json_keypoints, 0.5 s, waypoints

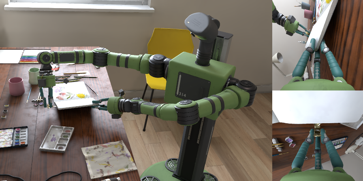R 444 -599 52, 24 28 -93, 5 95 30, 19. L 321 -408 67, 16 -95 -27, -72 7 -69, 16. Camera 1330 407 874, -76 -44 -48, -54 84 7
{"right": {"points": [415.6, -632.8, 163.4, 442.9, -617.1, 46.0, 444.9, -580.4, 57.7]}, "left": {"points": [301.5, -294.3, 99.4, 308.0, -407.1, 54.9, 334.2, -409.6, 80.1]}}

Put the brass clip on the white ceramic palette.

{"right": {"points": [415.2, -633.0, 164.4, 442.4, -608.5, 49.7, 443.2, -589.4, 55.7]}, "left": {"points": [296.5, -295.0, 100.3, 308.9, -408.2, 61.0, 323.4, -409.6, 74.7]}}
